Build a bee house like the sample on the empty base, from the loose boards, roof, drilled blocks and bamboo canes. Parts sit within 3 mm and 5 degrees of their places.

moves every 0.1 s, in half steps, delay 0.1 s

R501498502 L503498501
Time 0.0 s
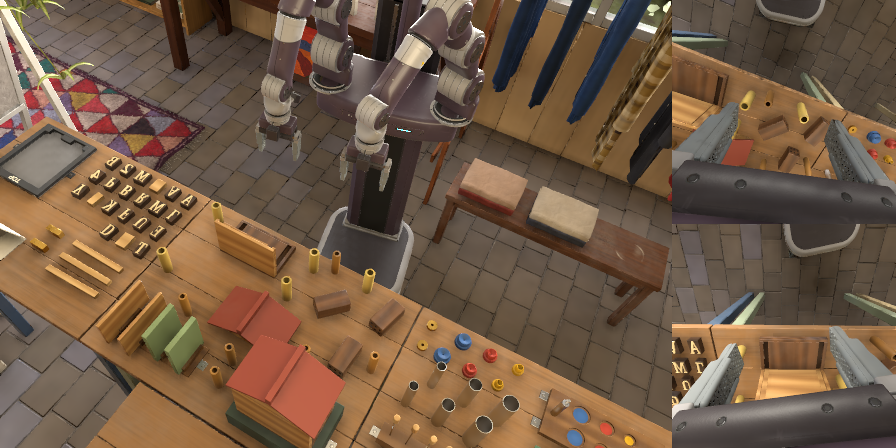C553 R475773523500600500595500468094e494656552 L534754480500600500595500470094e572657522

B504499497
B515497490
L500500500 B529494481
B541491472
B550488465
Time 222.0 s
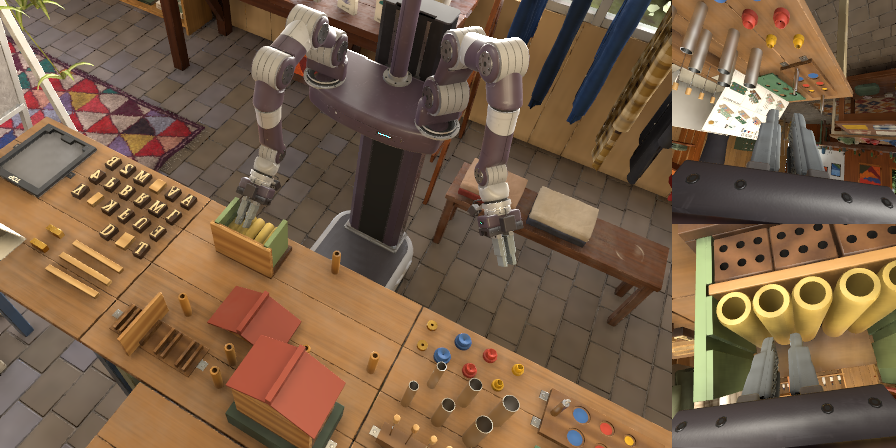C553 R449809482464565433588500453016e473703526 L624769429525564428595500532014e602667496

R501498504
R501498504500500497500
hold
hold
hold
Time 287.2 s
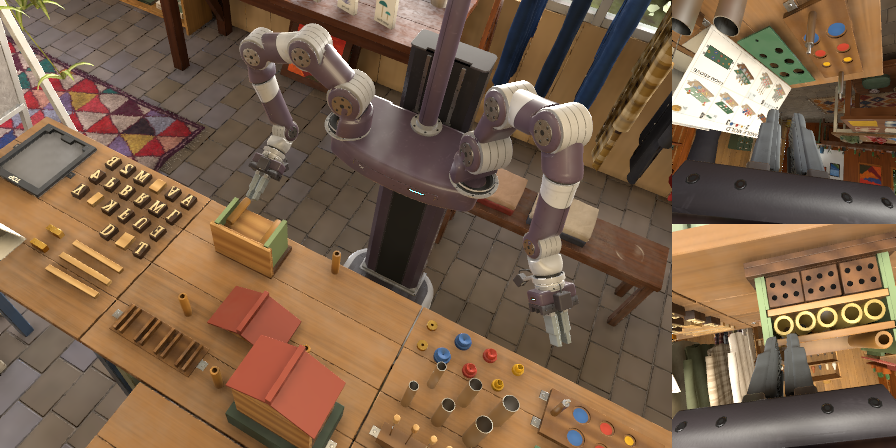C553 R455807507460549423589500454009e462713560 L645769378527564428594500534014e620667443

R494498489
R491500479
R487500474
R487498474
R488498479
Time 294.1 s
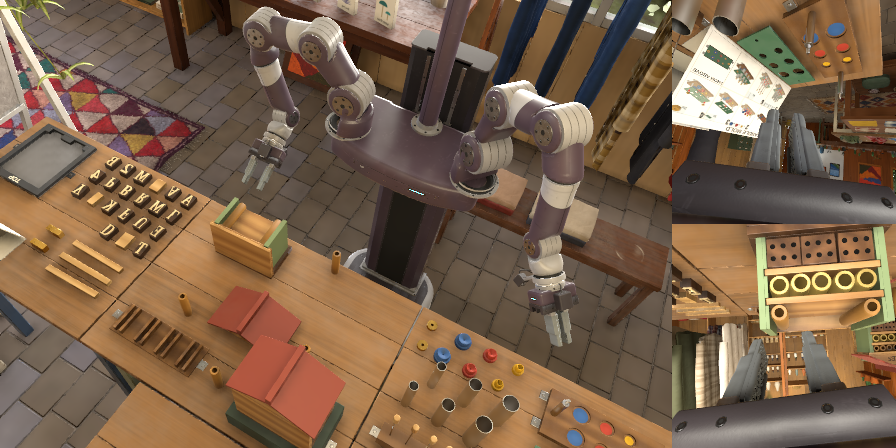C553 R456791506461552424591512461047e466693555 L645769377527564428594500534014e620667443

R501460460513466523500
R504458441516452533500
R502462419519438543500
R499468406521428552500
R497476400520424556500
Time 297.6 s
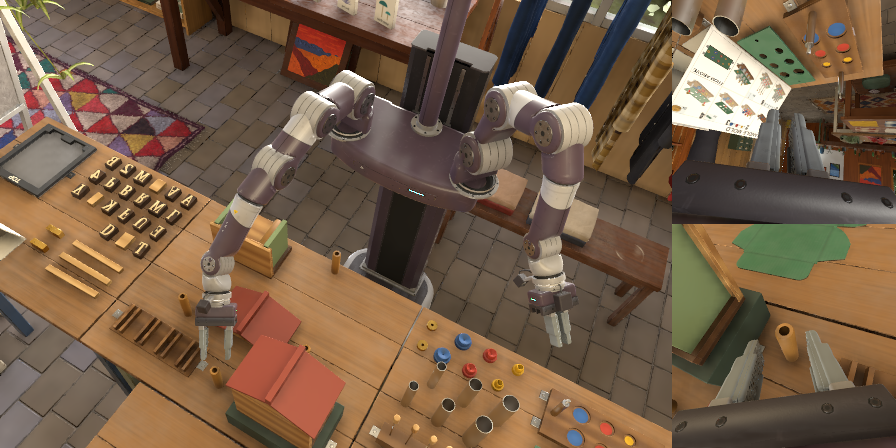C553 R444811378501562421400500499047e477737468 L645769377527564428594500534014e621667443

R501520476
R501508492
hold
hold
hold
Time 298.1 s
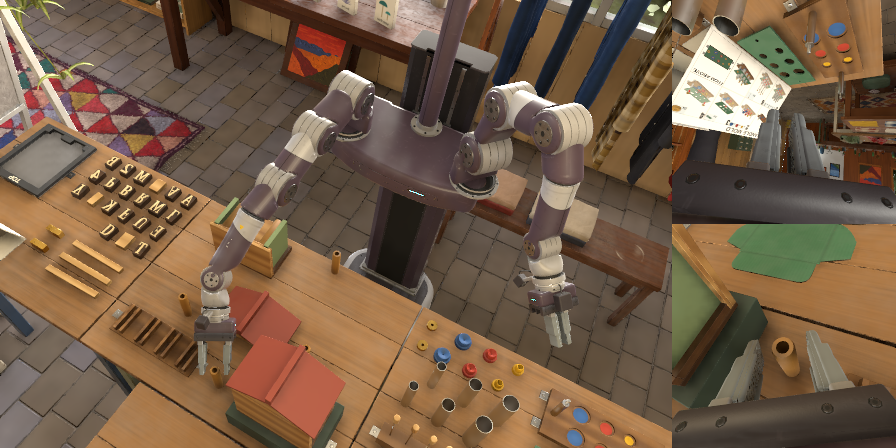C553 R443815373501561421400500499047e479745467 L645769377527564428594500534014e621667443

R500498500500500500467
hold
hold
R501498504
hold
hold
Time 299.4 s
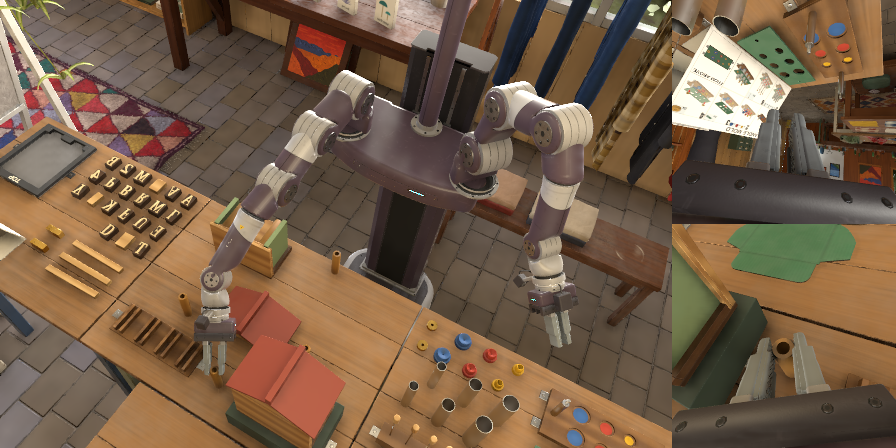C553 R443815373501561421400500499023e479745467 L645769377527564428594500534014e621667443

hold
R501472504
R501444504
R503410507502500499500
R508390514503500497500
R515382529506500495500
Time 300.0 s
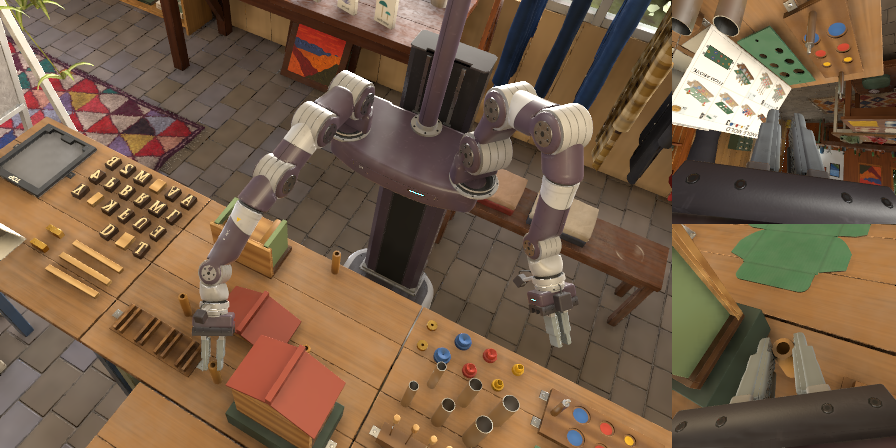C553 R443802374500561421400500500023e478725467 L645769377527564428594500534014e621667443

R523392541509500492500
R523416541511498494500
R518444535508498494500
R517460530507502492500
R517460530506506488500
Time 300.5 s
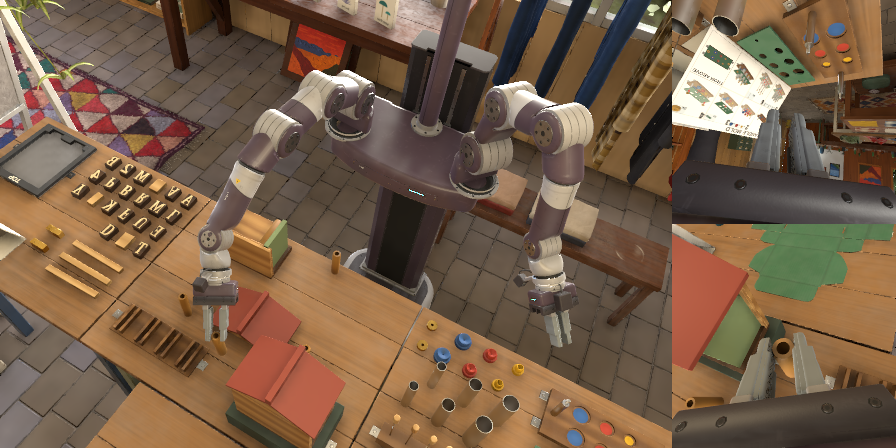C553 R448780382503566425400505500023e480700471 L645769377527564428594500534014e621667443

R523452541503518475500
R527444553501532456500
R532446559498544440500
R532452559498552430500
R528460557498558427500
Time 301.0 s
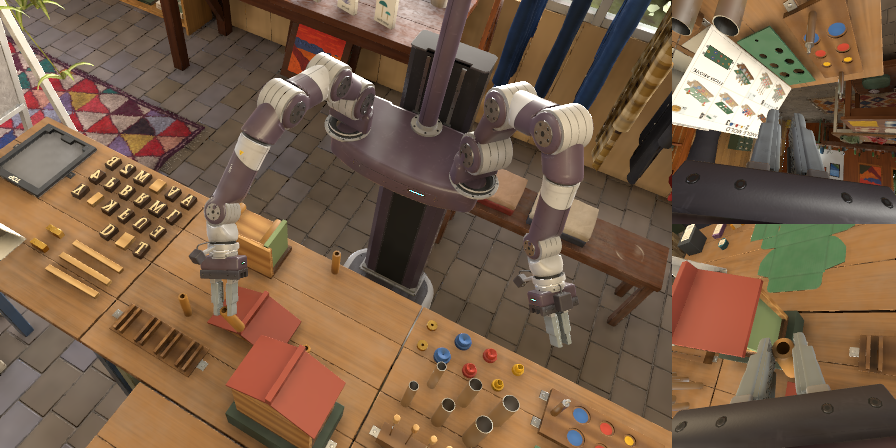C553 R455768394505564423412539526023e484683480 L645769377527564428594500534014e621667443

R527468553497558426500
R527474553495560424500
R524476552495560424500
R524480552495560427500
R524484552495560427500
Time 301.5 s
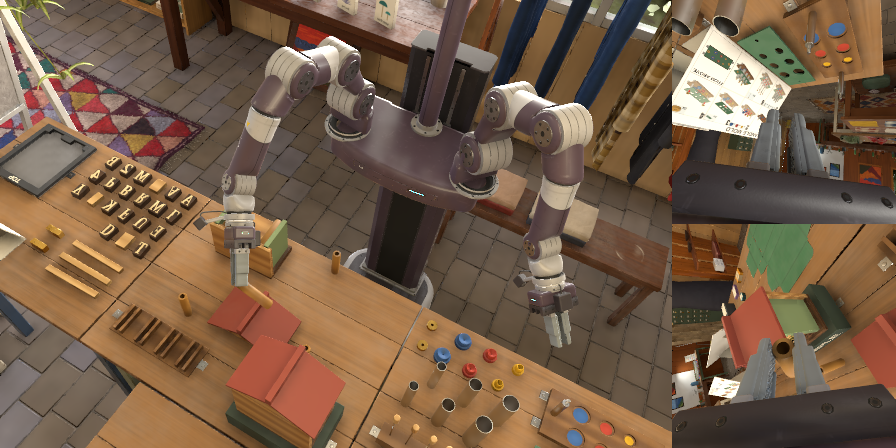C553 R461761408502557418478580555023e488672488 L645769377527564428594500534014e621667443

R523488554494562428500e515470519 Le498500501
R523490554492562427500
R521494555492564429500
R522498556492564429500
R525500560490566431500
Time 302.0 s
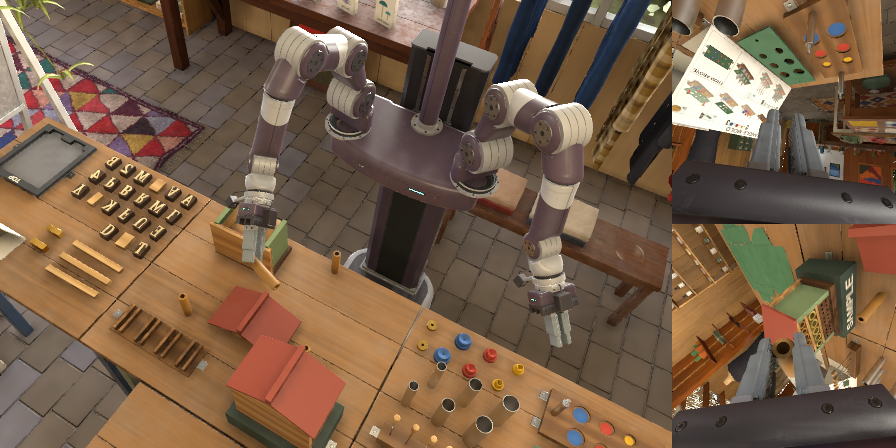C553 R467758421490553416558572538023e493665494 L645769377527564428594500534014e620668443

R527504566490568431500
R526512571491568435500
R530518579490570436500
R536530589495570440500
R539544597500564446500
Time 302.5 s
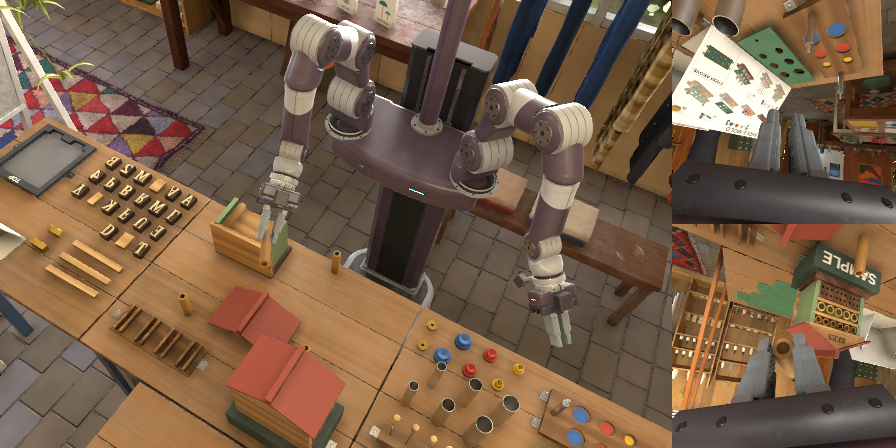C553 R475761439471557423596523482023e502661497 L645769377527564428594500534014e620668443

R539562597510546458500
R535570585519526472500e502522490
R525562560519512482500e496524488
R513550536514506489500e492524486 Le502498496
R505546519512502493500
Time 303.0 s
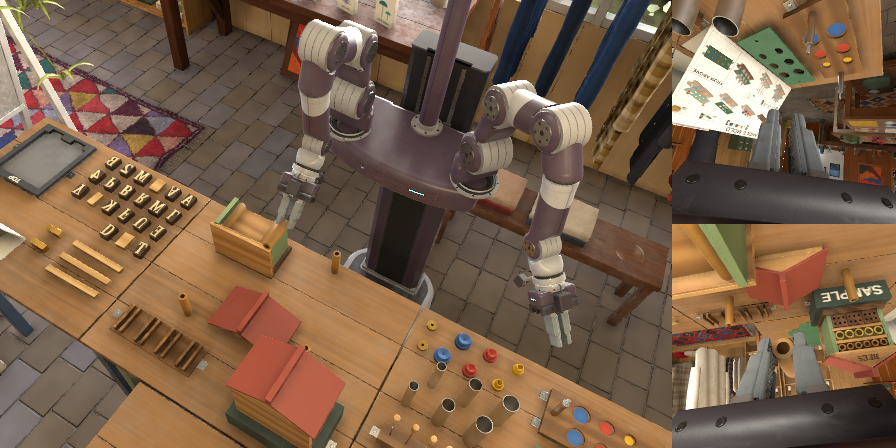C553 R484777459468573439589501454023e502666495 L645769377527564428594500534014e620668444

R502550509511500494500
R497554500509500495500
R495552494
R496532495503500497500
hold
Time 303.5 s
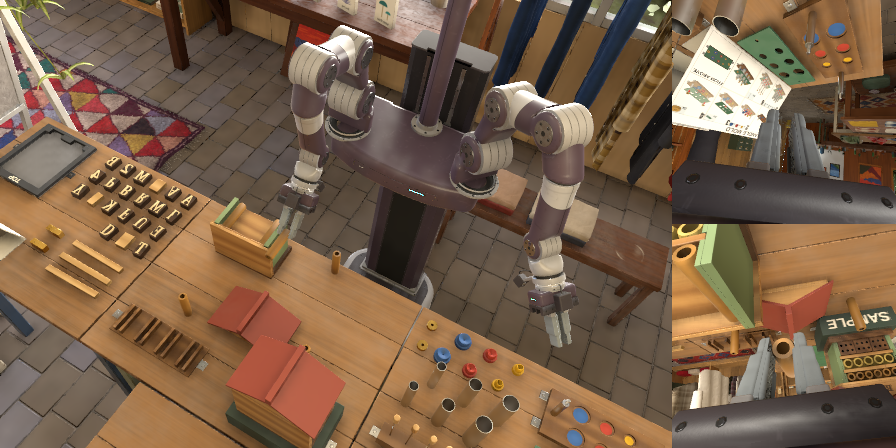C553 R483790459471578445589500454023e497676487 L645769377527564428594500534014e620667443

R500498503
hold
hold
B494494500
B483483500
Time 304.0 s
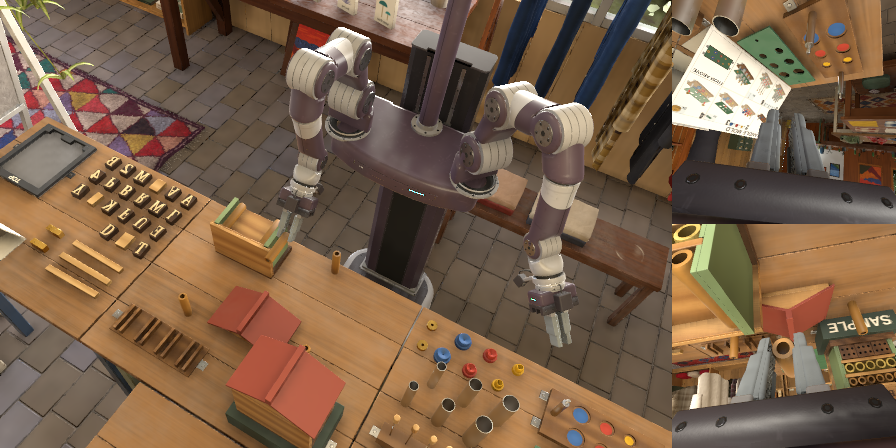C553 R483790459472579446589500454023e497676488 L645769377527564428594500534014e620667444

B473472501
B466465501
B461460500
B462461500
B468468501
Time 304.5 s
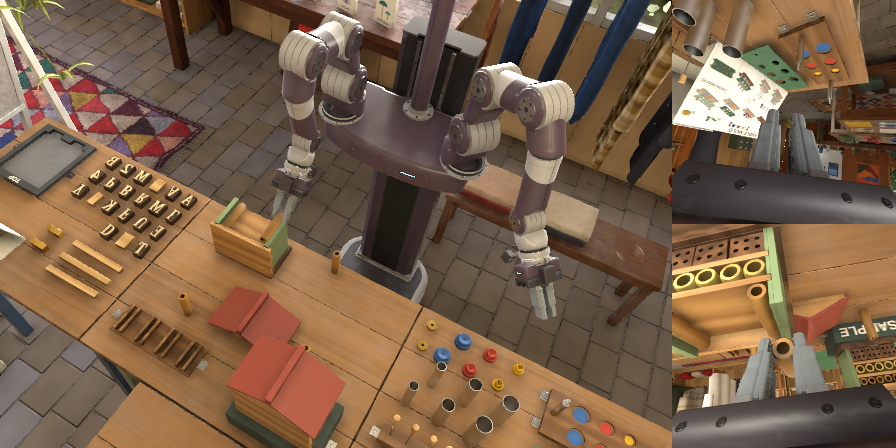C553 R476790482472579445589500454023e490676512 L638768400527564428594500535014e613667468

B479479501
B490489500
hold
hold
hold
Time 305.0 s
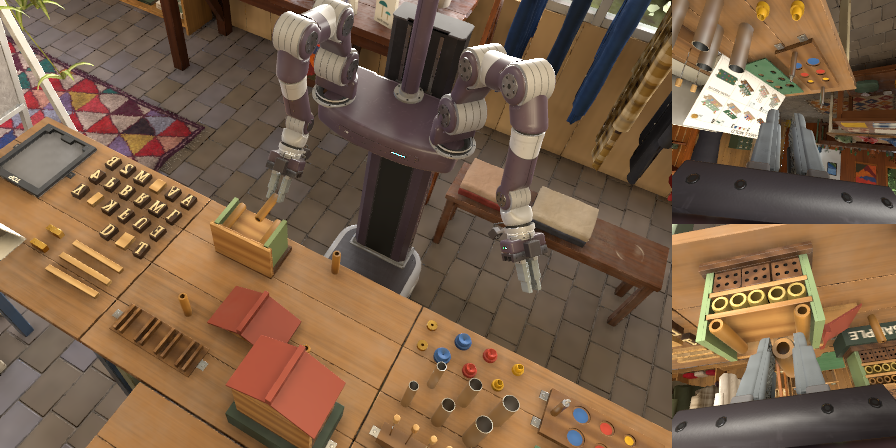C553 R474790492472579445589500454023e488676519 L636769410527564428594500535014e611667476

hold
hold
hold
hold
hold
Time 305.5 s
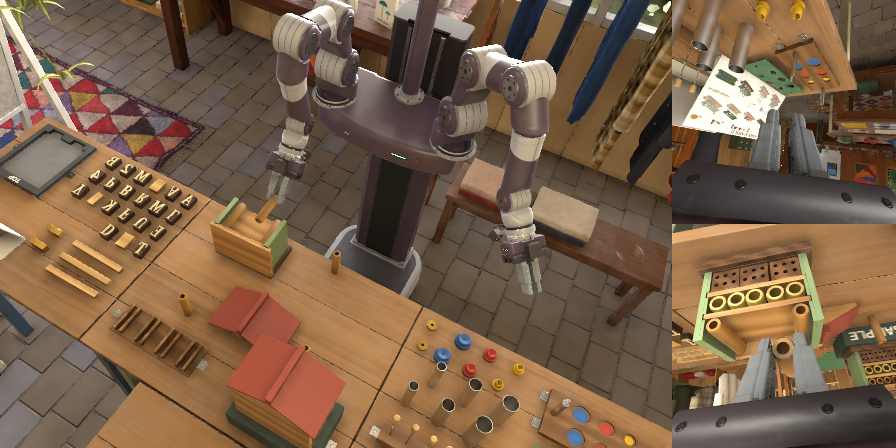C553 R474790492472579445589500454023e488676519 L636769410527564428594500535014e611667476

R500508500
R501516502502500499500
R502522499
R500524497500500500500
R498524497
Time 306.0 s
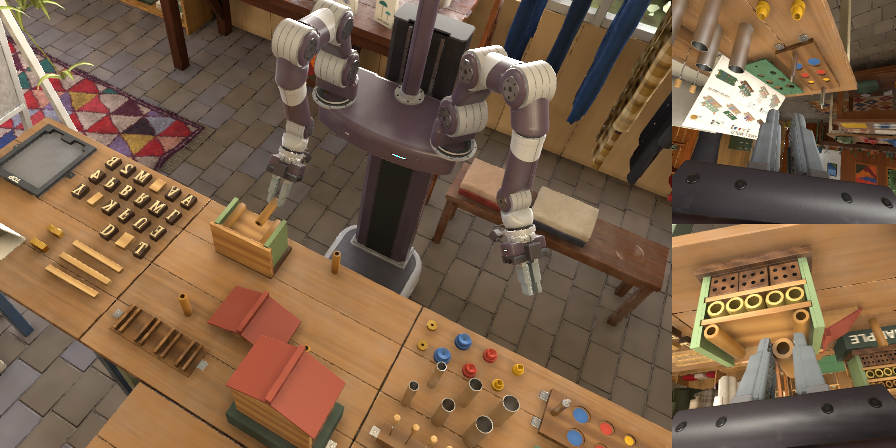C553 R474794491472580446589500454023e487680517 L636769410527564428594500535014e611667476

R498518497498500501500
R499508498
hold
hold
R500520503502500499500
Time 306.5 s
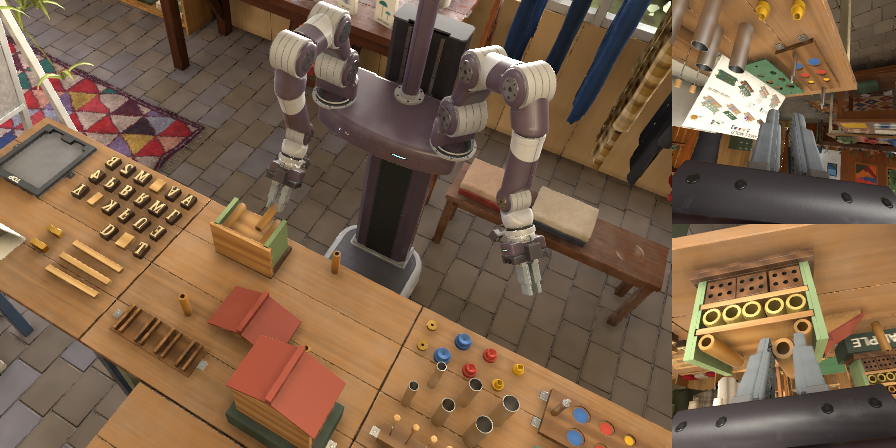C553 R473797490472579446589500454023e486683515 L636769410527564428594500535014e611667476

R500542503
R497544502502502499500
R498532504
R500516503
R502504503500500500510
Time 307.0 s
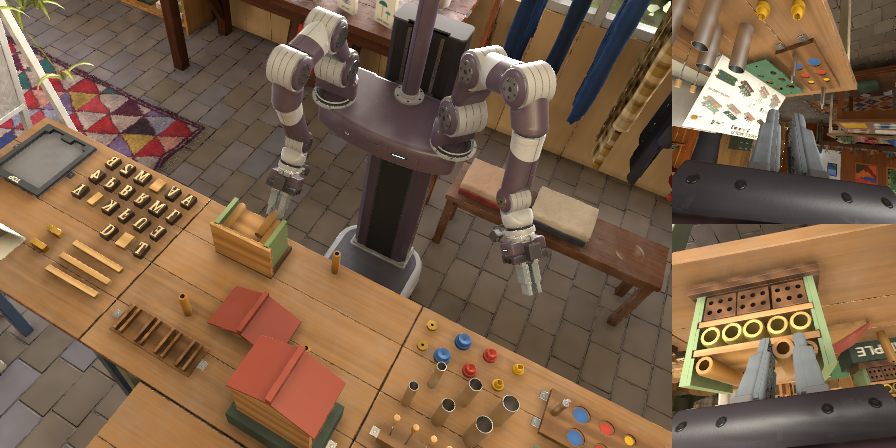C553 R473806490472580447588500453023e484692511 L636769410527564428594500535014e611667476

hold
hold
hold
hold
hold
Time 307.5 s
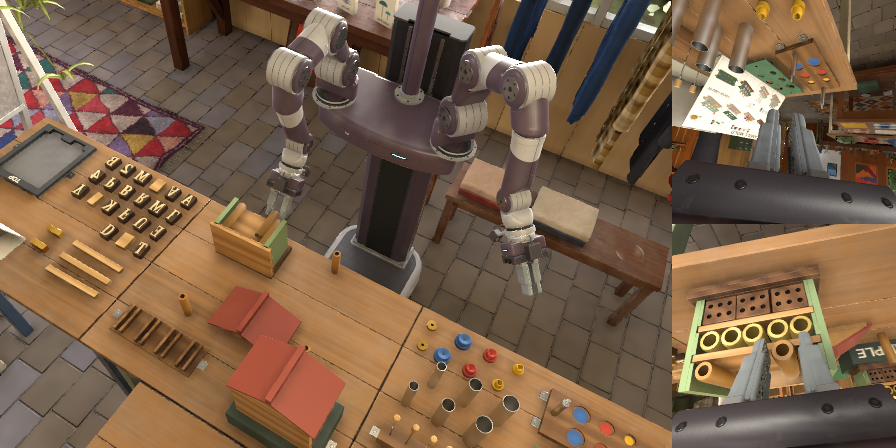C553 R473806490472580447588500453033e484692511 L636769410527564428594500535014e611667476

R505498516
R511498530
R516500536
R515500532
R509500521
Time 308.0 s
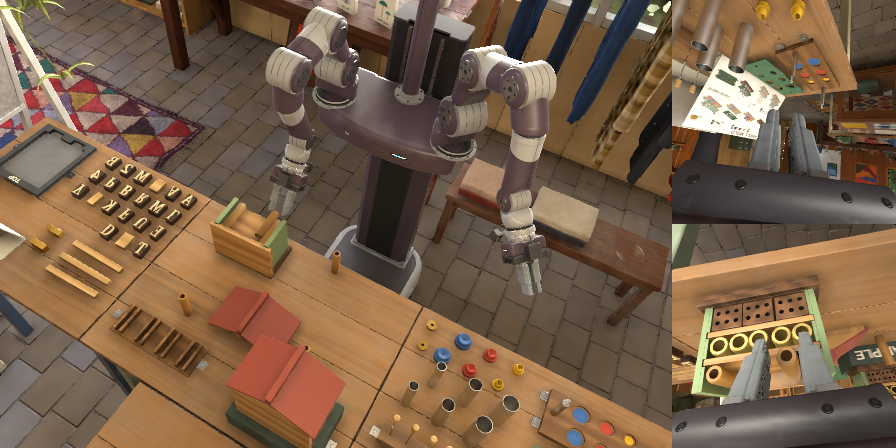C553 R476807496472580447589500453033e483694512 L636769410527564428594500535014e611667476

hold
hold
R500498503500500500477
hold
hold
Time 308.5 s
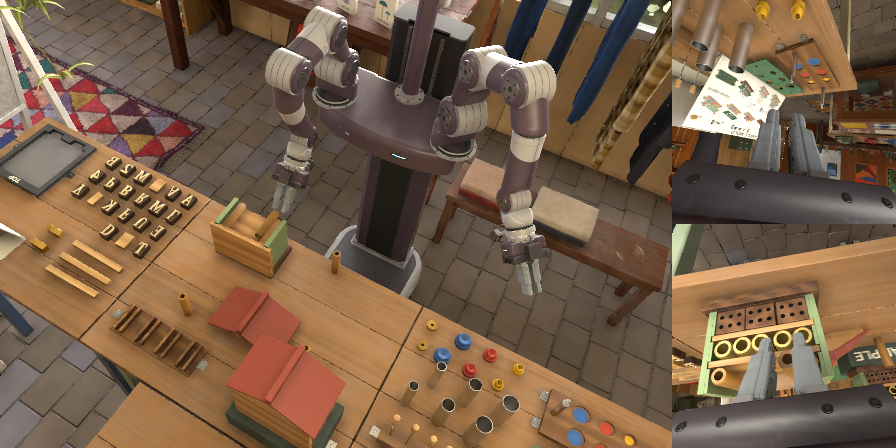C553 R477806497472580447589500453009e483694513 L636769410527564428594500535014e611667476

hold
R497500500
R494500489
R489498480
R487498477
R487498477
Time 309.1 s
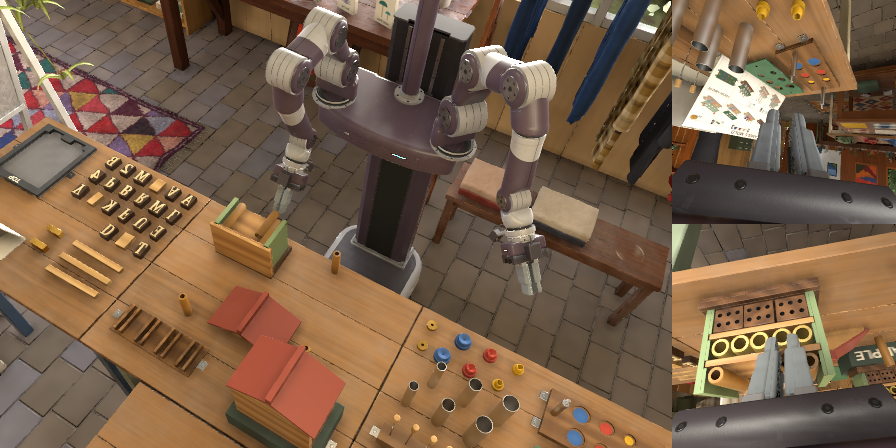C553 R475806494472580447588500453009e483693512 L636769410527564428594500535014e611667476

R490500478
R491498482
R495498491
hold
hold
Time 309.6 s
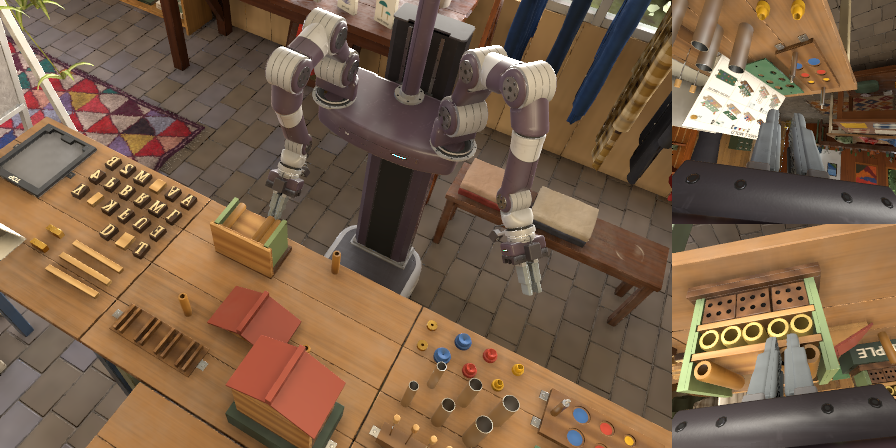C553 R473807489472580447588500453009e484692511 L636769410527564428594500535014e611667476

hold
hold
hold
R498500501
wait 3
R510488522500498500500
R520476541500496500538
R520470538501492502500
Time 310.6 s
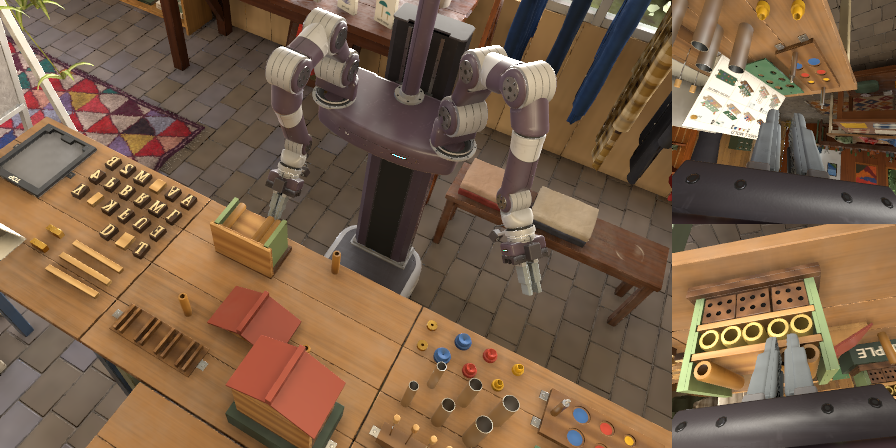C553 R474805492473580447589500454009e484691513 L636769410527564428594500535014e611667476

R517470525501486504500
R514470512502478506500
R514468504503472507500
R520460497504456515500
R531454491503438520500
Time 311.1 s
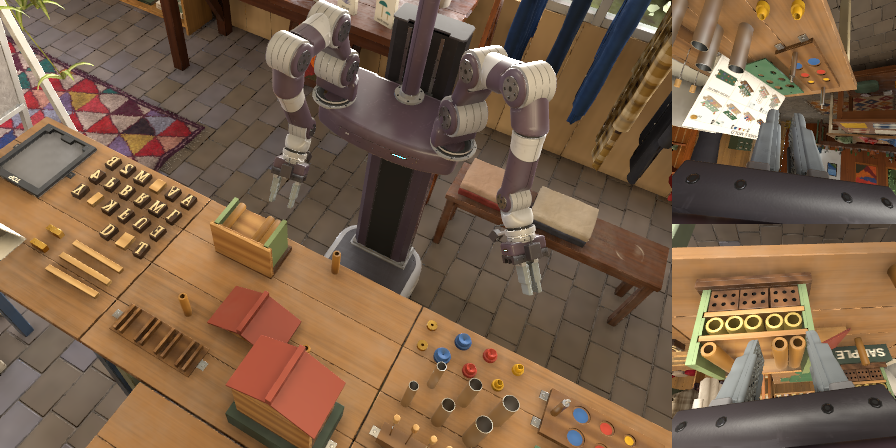C553 R479797496479580444596506472047e484682519 L636769410527564428594500535014e611667476

R539456482501422527500
R541462475499412531500
R542470469498408535500
R540478470496408537500
R539486472494410538500
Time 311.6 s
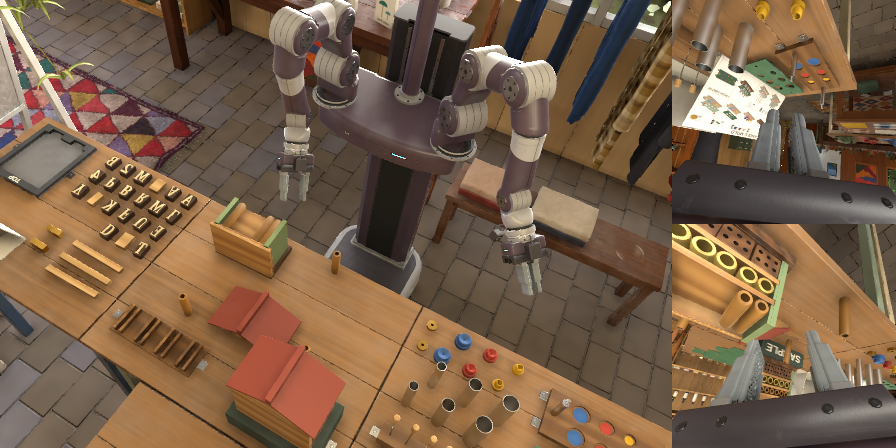C553 R489787490501578437585533542047e486673524 L636769410527564428594500535014e611667476

R539488472493410539500
R536492471491410540500
R533496474488412540500
R531498475487412538500
R531500475486412540500
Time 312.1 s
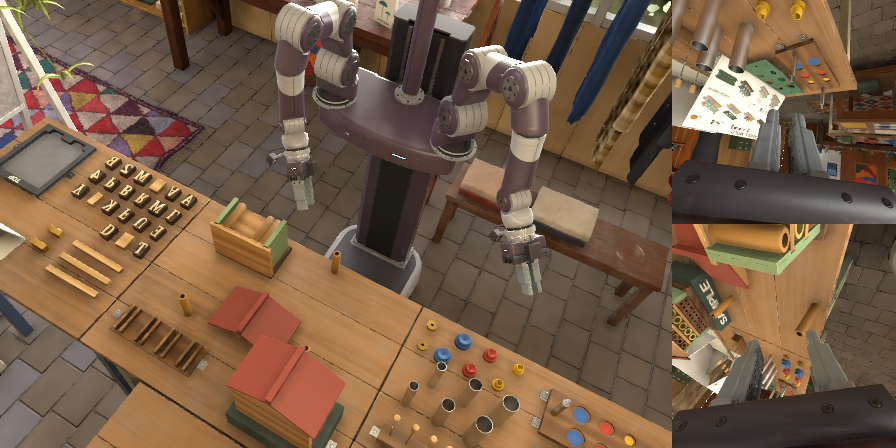C553 R498786482522578442514557581047e489672522 L636769410527564428594500535014e611667476

R530504476484412541500
R529506479483414539500
R528506480483414539500
R527508479482414538500
R525512480480414536500
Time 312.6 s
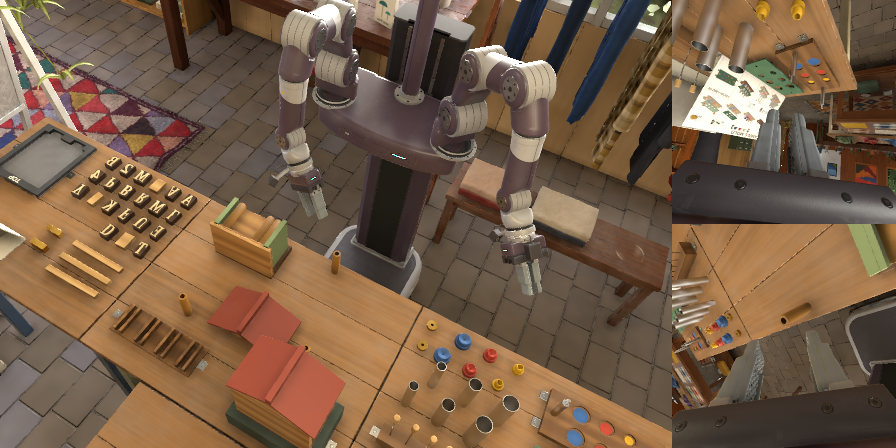C553 R506787476535582455434556550047e493674517 L636769410527564428594500535014e611667476

R525516480480414536500
R525520480480414536500
R522520480480416536500
R520522484482420532500
R519524485484428528500
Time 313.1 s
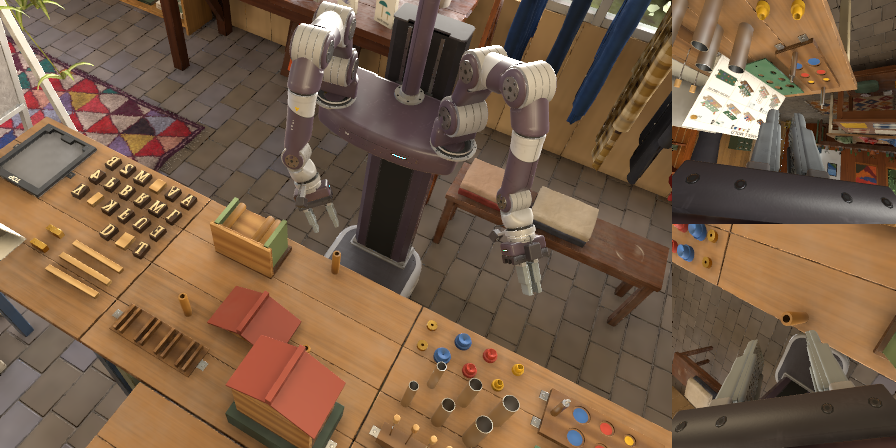C553 R512792469536588470408529475047e499678510 L636769410527564428594500535014e611667476

R514520489488446520500
R508514494492464512500
R506510498493474508500
R506512498495474509500
R509524495493460513500
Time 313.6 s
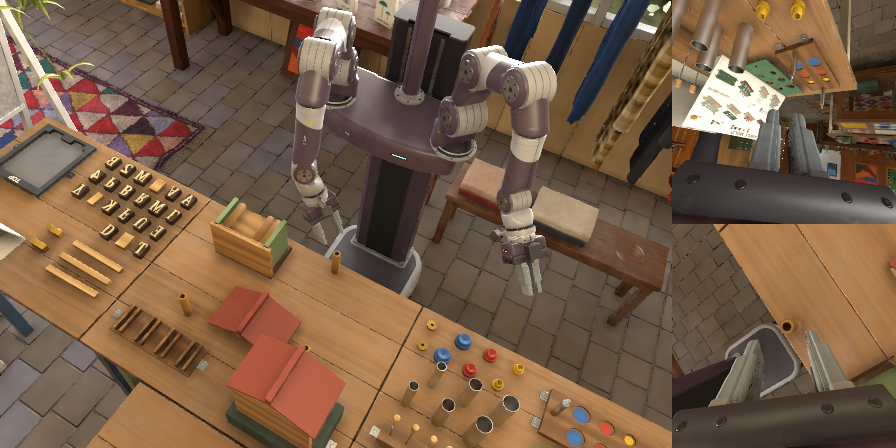C553 R515797466534591477423513437047e502682506 L636769410527564428594500535014e611667476

R511534491491450517500
R511532494493452516500
R507524497494466512500
R503512500497482505500
hold
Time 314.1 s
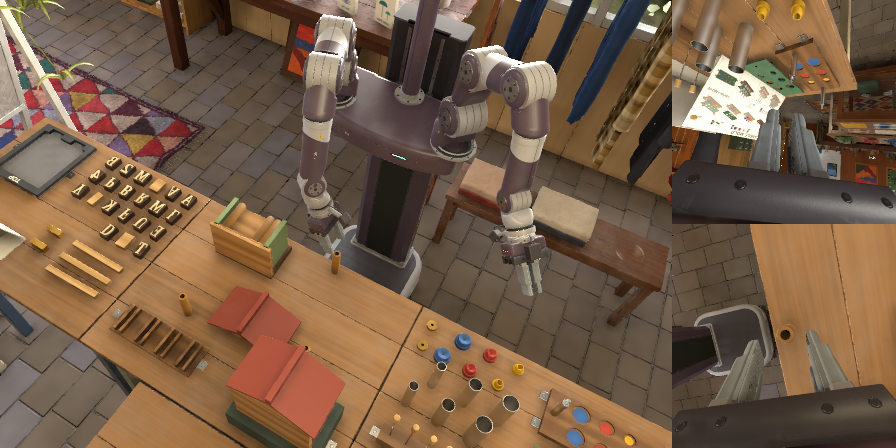C553 R517805464530594484450500413047e505688502 L636769410527564428594500535014e611667476

R498498504
hold
R501502502
R507520497
R514540492
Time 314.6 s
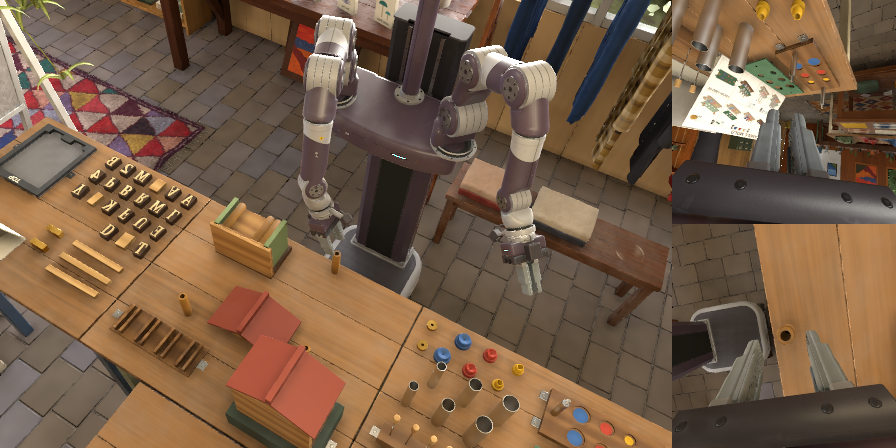C553 R518806464530594483451500413047e505689501 L636769410527564428594500535014e611667476

R518550491
R517546492
R510532497
R503514500
hold
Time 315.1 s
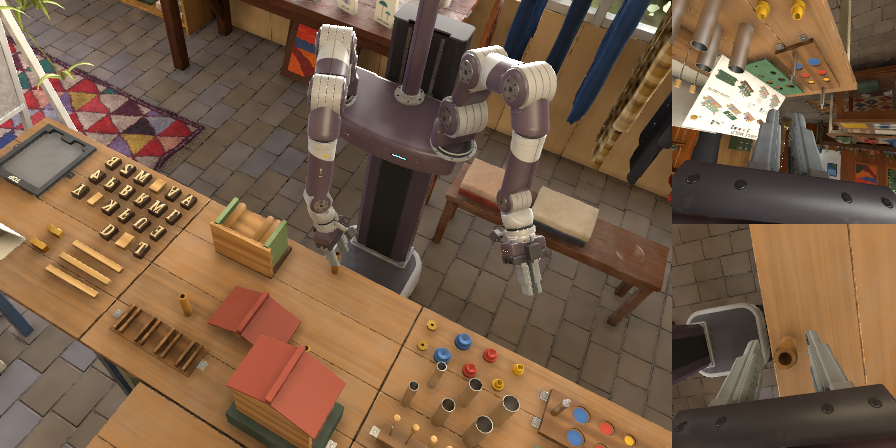C553 R521817462530594484451501413047e507699497 L636769410527564428594500535014e611667476

hold
R500498503
R500498503498500501467
hold
hold
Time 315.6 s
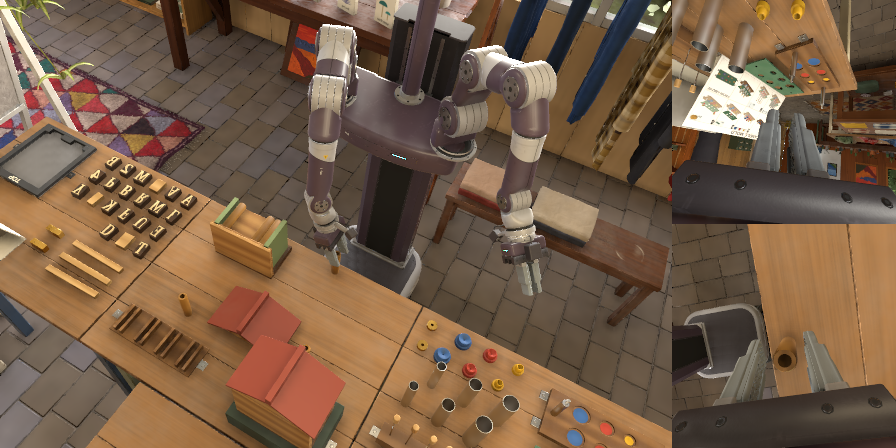C553 R521817462529594483451500413023e507699498 L636769410527564428594500535014e611667476

hold
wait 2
R500476503500502497500
R497452505500504497500
R493448508502508496500
R492460512505514493500
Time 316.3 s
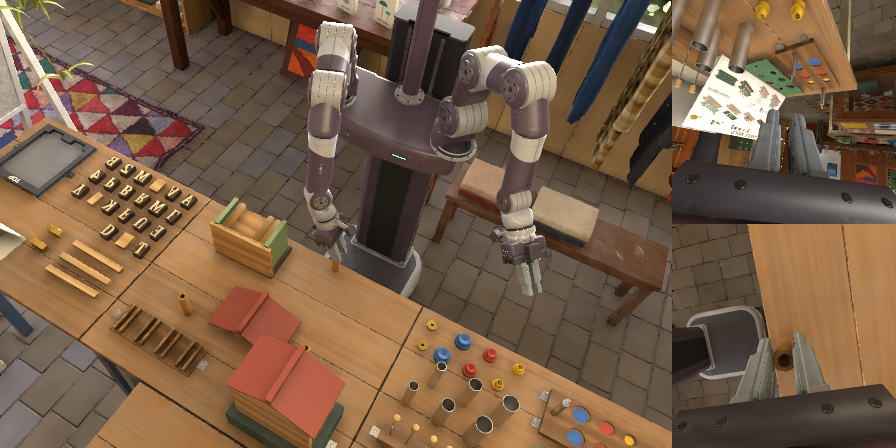C553 R521811462530594482449500414023e507692500 L636769410527564428594500535014e611667476

R489466512505518491500
R484468515507524489500
R474464526510538484500
R463460537517552476500
R452460549523568468500
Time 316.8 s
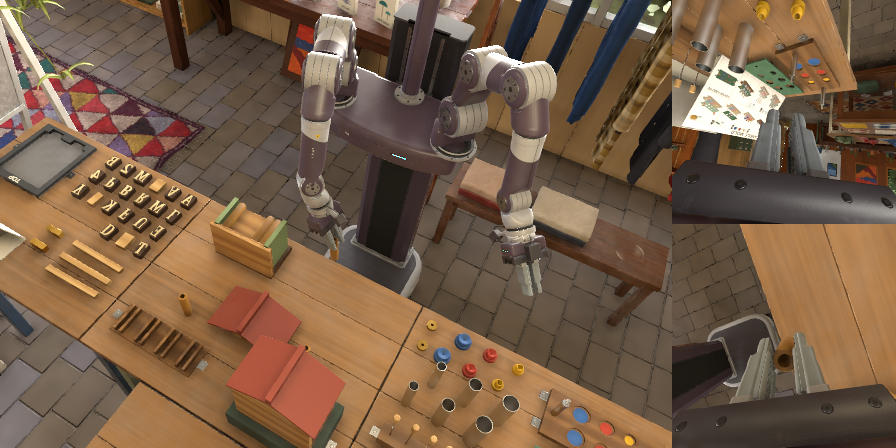C553 R516801466536591480430512430023e500684505 L636769410527565428594500535014e611667476

R447466552527578463500
R449472548527582460500
R451476544526582459500
R453480543525582457500
R453484540525582454500
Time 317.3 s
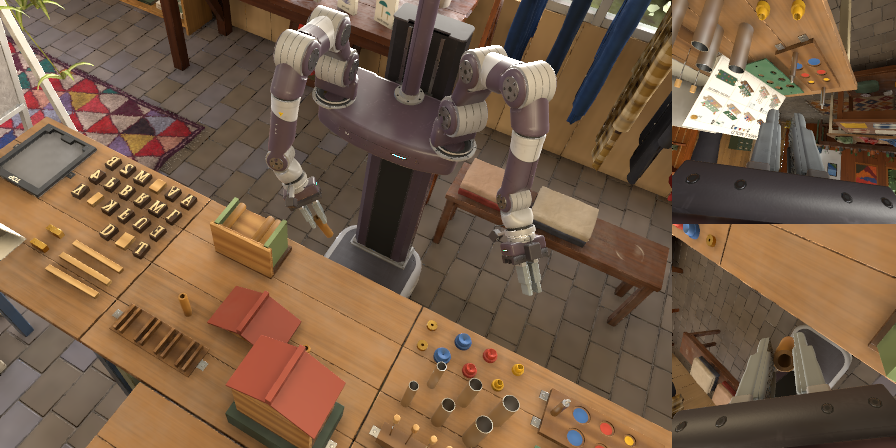C553 R503793478549581469414551497023e483680514 L636769410527564428594500535014e611667476

R456486538524580453500
R455486536521580453500
R455486536518578452500
R455486536517578451500
R453488535516578449500
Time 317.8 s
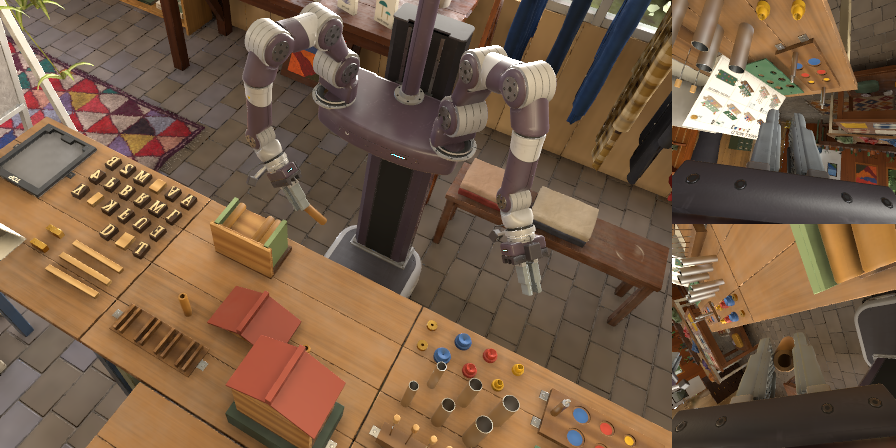C553 R492790488550567445465574558023e467683527 L636769410527564428594500535014e611667476

R452488533513576449500
R452490533509576447500
R451490534507576445500
R448490537505576445500
R444490539502576445500
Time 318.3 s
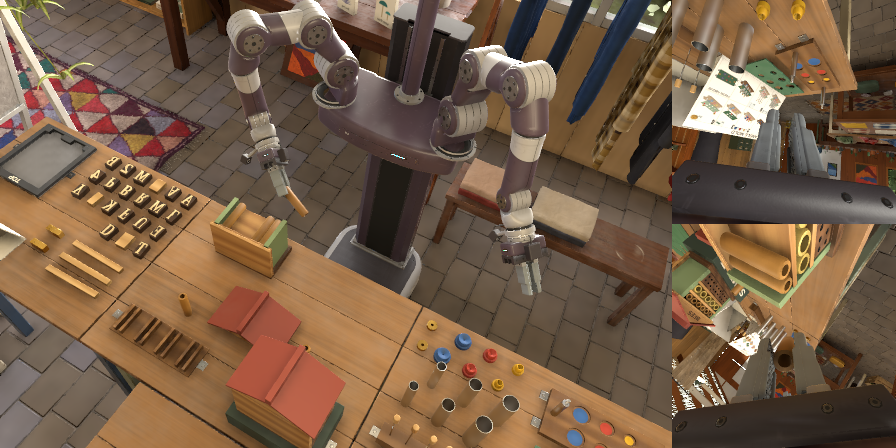C553 R478787497531552421547564561023e455689544 L636769410527564428594500535014e611667476

R441492542497576446500
R438492544493578447500
R436492548490574449500
R435494550487570454500
R444494545487556464500
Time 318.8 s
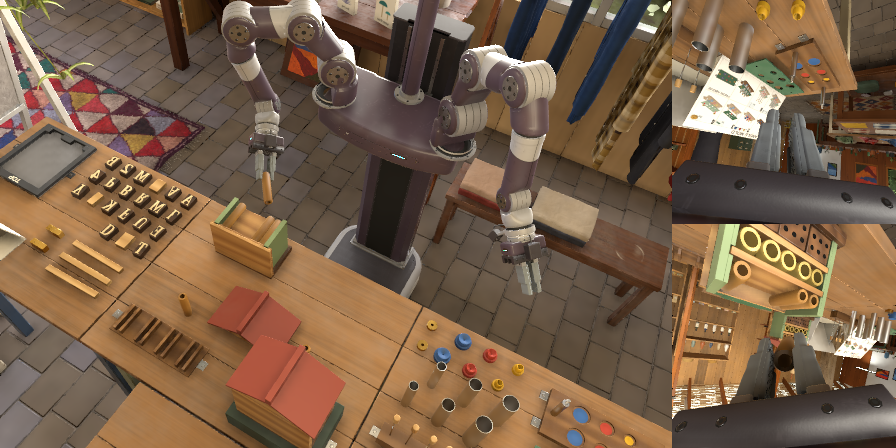C553 R462785509493541409596528506023e449696564 L636769410527564428594500535014e611667476

R456496535490542475500
R470498524493528485500
R477498519495520491500
R469496525493524491500
R459496535490530488500
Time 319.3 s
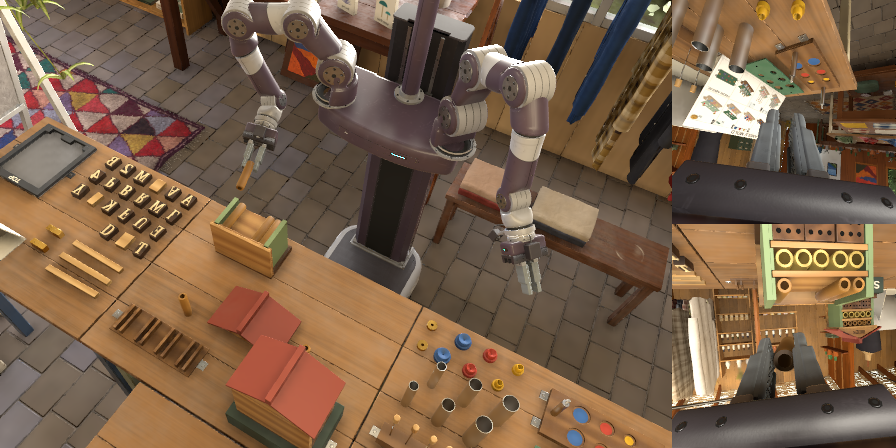C553 R452784516471537411596509473023e449698572 L636769410527564428594500535014e611667476

R457498539491530489500e495510532
R463498534494526492500
R478498520
R494500505499506498500
hold
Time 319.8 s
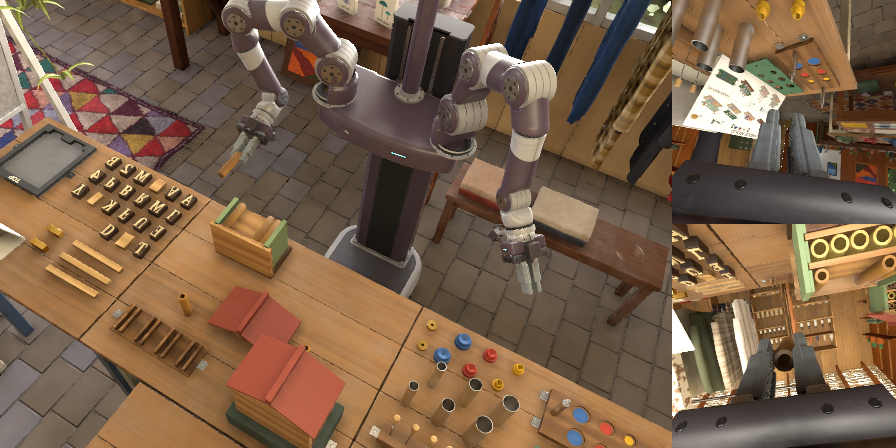C553 R444784524456534417589500454023e449699578 L636769410527564428594500535014e611667475

R502498499
hold
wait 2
R502498499
hold
hold
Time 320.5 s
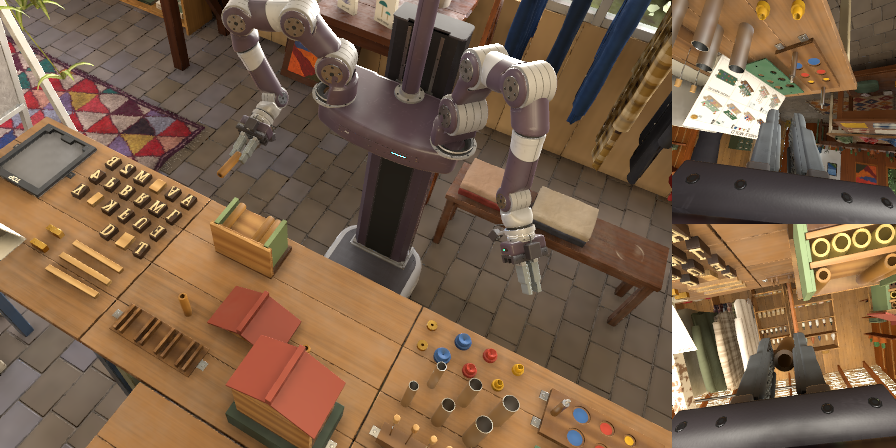C553 R444784524456534417588500453023e449699577 L636769410527564428594500535014e611667475

hold
B502503500
B509513500
B518527501
B525538501
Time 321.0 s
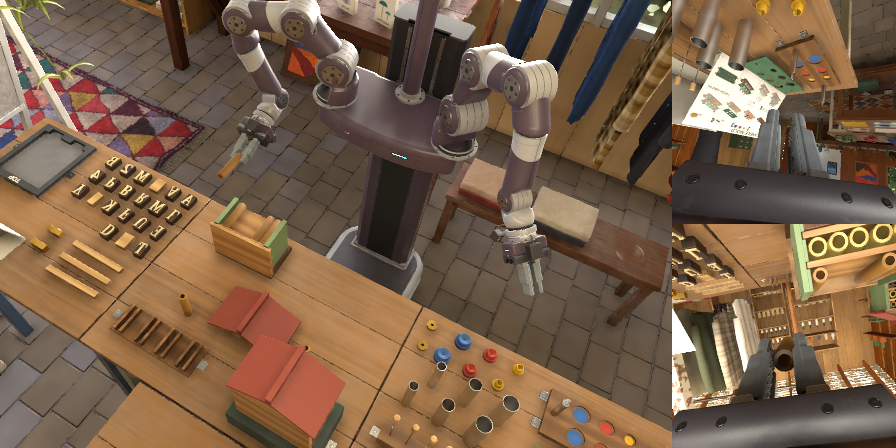C553 R446784520456534417588499453023e452699571 L638767406527564428594500535014e614667469

R509498485501500502500 B528542501
R504498492 B527540501
B521531501
B512517500
hold
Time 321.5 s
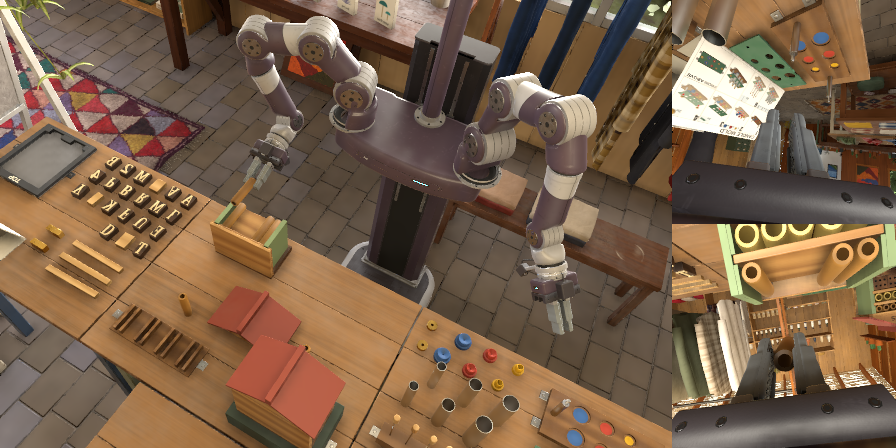C553 R457783497456534417588501453023e461699553 L649770384527565429594500535014e624667451

hold
hold
hold
hold
hold
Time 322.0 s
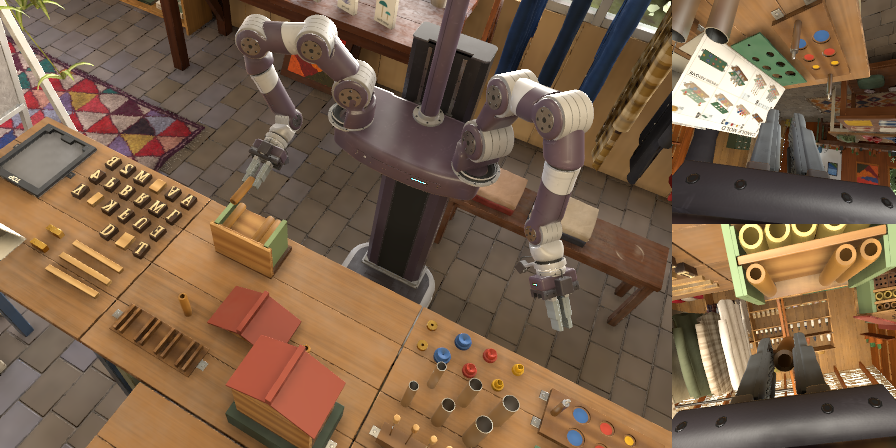C553 R456784499456534417589500454023e461699553 L648769386527564428594500535014e624667451

hold
hold
R502524506499502498500
R503548508499504496500
R504554505
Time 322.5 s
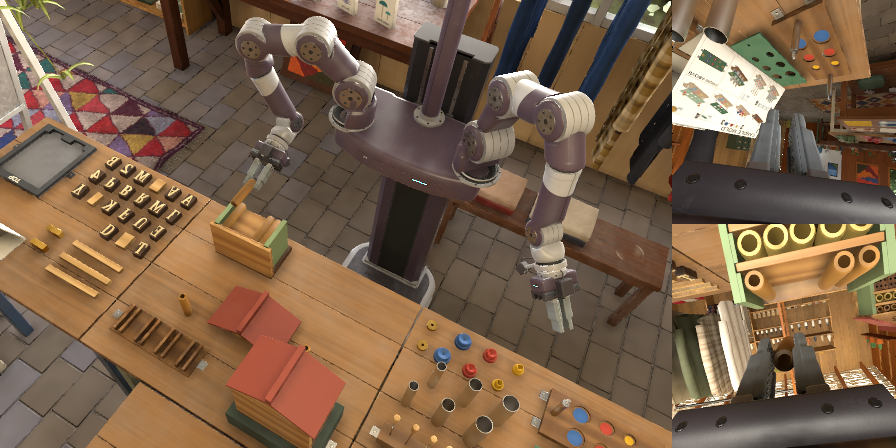C553 R456789499456534417588498452023e460705554 L648769386527564428594500535014e624667451

R501548502
R500542497502498503500
R499534496
R500520497501498502500
hold
